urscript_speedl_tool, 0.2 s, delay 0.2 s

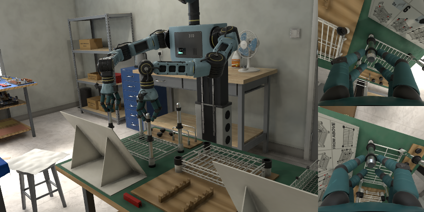R -269 393 1458, 0 100 0, 50 0 86, 22, tips 18 -19 132, 19 20 131, -19 17 131, -19 -16 131. L -68 394 1269, 0 100 0, -94 0 35, 23, tips 19 20 131, 19 -19 132, -19 -17 131, -19 17 131. Base. Camera 627, -2 26 96, 100 7 0

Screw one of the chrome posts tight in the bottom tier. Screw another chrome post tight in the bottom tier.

speedl(in_tool([0.010, -0.045, 0.003, -0.02, -0.01, 2.23]), a=5) # right
rq_move(246) # right
set_thumb([-0.005, 0.050, -0.029]) # right
set_index([0.000, -0.070, -0.057]) # right
set_middle([0.000, -0.066, -0.048]) # right
set_ring([0.000, 0.065, -0.053]) # right
speedl(in_tool([0.011, -0.038, 0.000, -0.01, 0.01, 2.23]), a=5) # left
rq_move(247) # left
set_thumb([0.001, -0.026, -0.014]) # left
set_index([0.000, 0.030, -0.024]) # left
set_middle([0.000, 0.024, -0.017]) # left
set_ring([0.000, -0.028, -0.017]) # left
set_base([0.000, 0.000, 0.00])
